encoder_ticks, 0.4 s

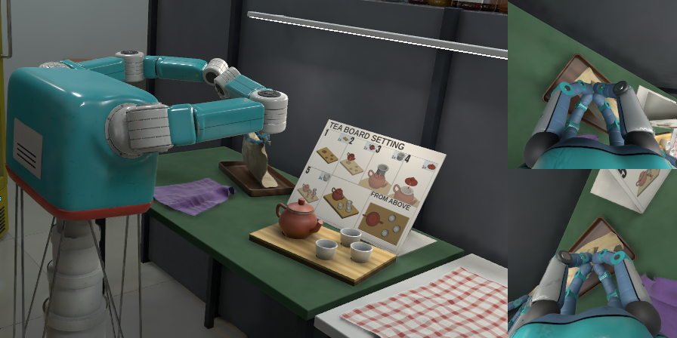R joints 94 28 -70 88 -122 96 93, 572 -58 168, 56 -18 -81, -77 25 -58, 6, tips 0 -9 120, 8 0 120, 0 10 120, -8 0 119. L joints 90 44 -71 82 -110 65 44, 651 123 165, 55 -18 -81, 78 -24 58, 4, tips 0 10 121, 8 0 120, 0 -7 120, -8 0 119. Torso joints 346. Base. Camera -584 -1384 628, 62 73 -30, 78 -62 9
3123,2367,1252,3044,657,3146,3112,6,0,-9,120,8,0,120,0,10,120,-8,0,119,3073,2548,1242,2979,801,2791,2545,4,0,10,121,8,0,120,0,-7,120,-8,0,119,346,0,0,2048

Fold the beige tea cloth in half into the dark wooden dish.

3095,2354,1268,3066,705,3163,3135,0,0,1,114,-8,0,110,0,-6,110,5,0,111,3059,2561,1235,3014,848,2842,2546,0,0,-2,114,-7,0,110,0,8,110,4,0,111,346,0,0,2048
